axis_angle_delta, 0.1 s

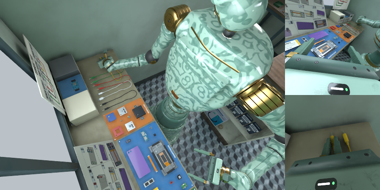R 341 -605 15, 4 -85 -53, -100 -4 0, 10. L 263 330 176, 54 -79 -29, -82 -58 3, 110. Base. Camera 536 181 961, -29 -34 -90, -84 54 7

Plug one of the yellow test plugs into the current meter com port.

right position: 0.7 0.4 1.3; rotation: 0.06 -0.01 1.00 10.1; gripper: 0.0
left position: 0.0 -0.1 0.0
base: 0.0 0.0 0.0
